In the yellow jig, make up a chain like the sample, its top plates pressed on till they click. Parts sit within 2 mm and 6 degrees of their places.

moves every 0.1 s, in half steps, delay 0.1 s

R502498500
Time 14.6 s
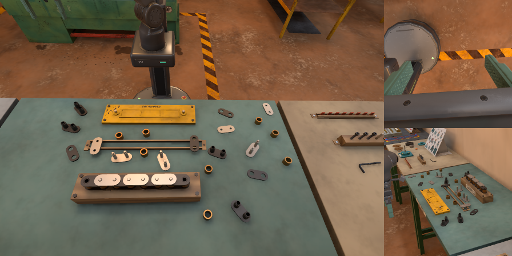C553 R353599459500600500400500494110e428509504

B503500500
B511501499
R502500498 B522503498
B534504497
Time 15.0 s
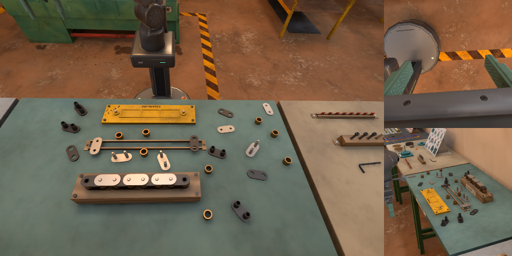C553 R354599457500600500400500494110e428509502

B544505497
B551506496
B557507496
B562508495
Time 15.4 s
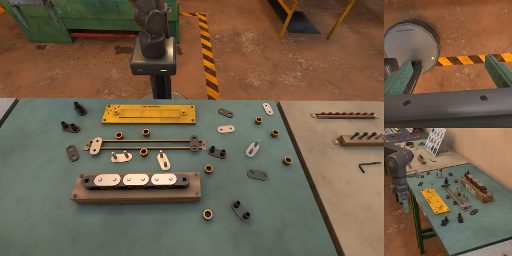C553 R356599438500600500400500495110e431509485

B565508495
B566508495
B565507495
B561507495
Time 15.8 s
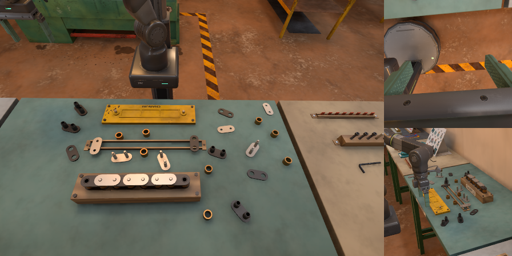C553 R360599411500600500400500496110e435509457

B555507496
B548506497
B540504497
B531503497
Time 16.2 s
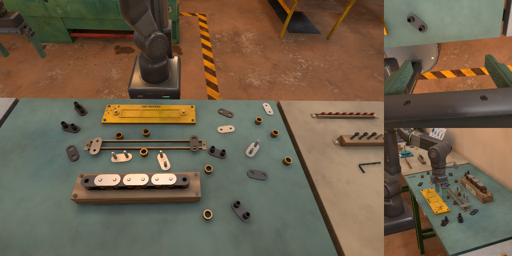C553 R363599389500600500400500497110e439509433

B520502498
B508501500
hold
hold
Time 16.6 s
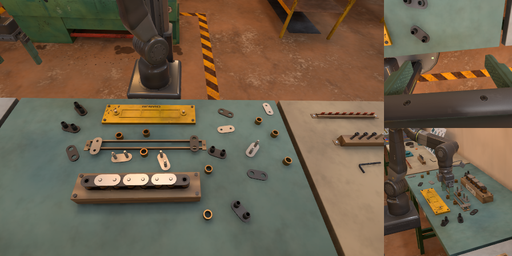C553 R364599382500600500400500498110e440509424

hold
hold
hold
hold
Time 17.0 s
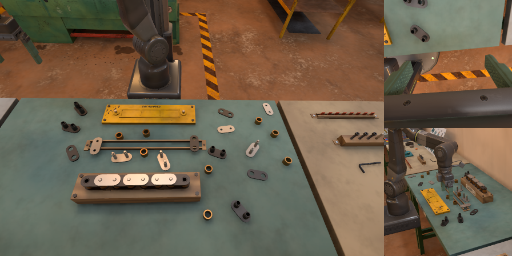C553 R363599383500600500400500498110e440509424

R519502497500498500460
R540506492500496500460
R567508484500492500460
R588512480500488500500
R601514478500488500464
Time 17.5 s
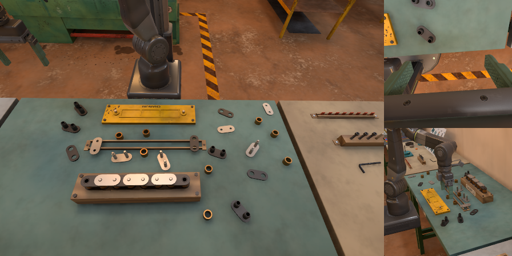C553 R371601381500600500400500495100e444508426

R607516479500488500500
R609516477498486500500
R607516477498486498500
R607516477500488498500
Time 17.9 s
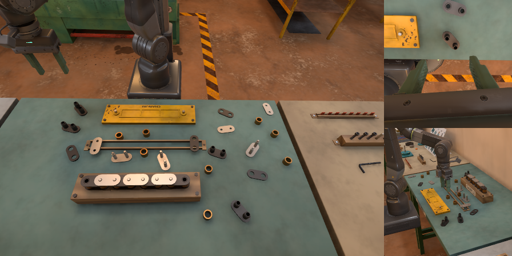C553 R394604376499600500401499485064e455507433

R607516475500488500500
R607516475500486500500
R607516477498486498500
R607516477498486498500
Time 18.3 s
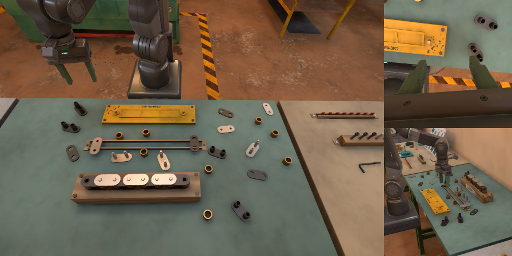C553 R417608370499600501403499475064e459506440

R607518475500488498500
R608518473500488498500
R607516475500486498500
R607516475498486498500
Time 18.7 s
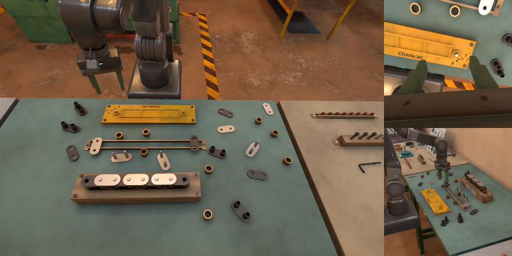C553 R440612365499600501406499466064e460506442

R607518475498486498500
R605518474500488498500
R607516475500488498500
R608516473500486498500
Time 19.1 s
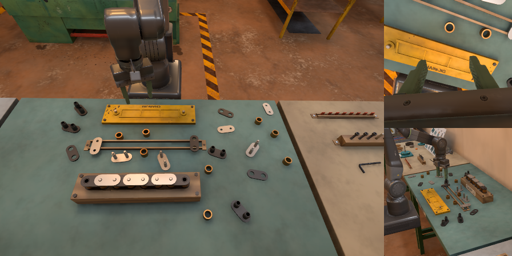C553 R463616360499600500410499456064e461506437

R608516473498486498500
R607516475498486498500
R607516475500486498500
R606518472500488498500
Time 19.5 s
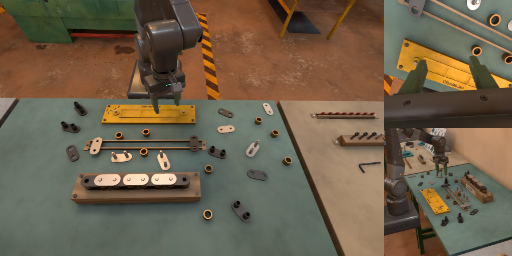C553 R486619355499600500415499447064e467507427

R606518472500488498500
R607516475500486498500
R607516475498486498500
R607516475498486498500
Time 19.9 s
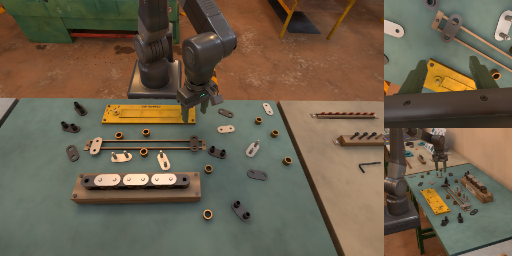C553 R509623349499600500421499439064e478510417

R605516474500488498500
R605518474500488498500
R605518474500486498500
R605516474500486498500
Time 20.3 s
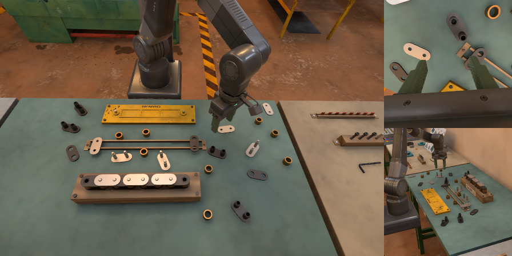C553 R532627344499600500427500432064e491516408

R603516476500488498500
R599520477498488500500
R586526479498490500500
R555532488500494498500
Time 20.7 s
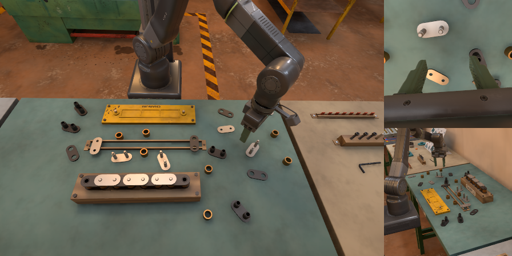C553 R555631338499600500434500425064e506525401

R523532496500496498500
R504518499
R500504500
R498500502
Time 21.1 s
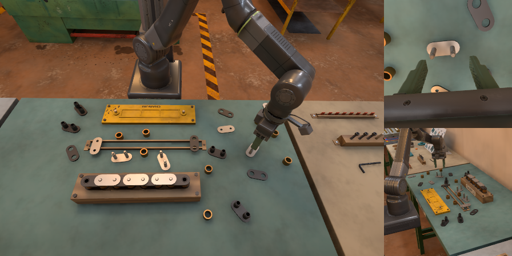C553 R563637336499600500437500423064e513531398

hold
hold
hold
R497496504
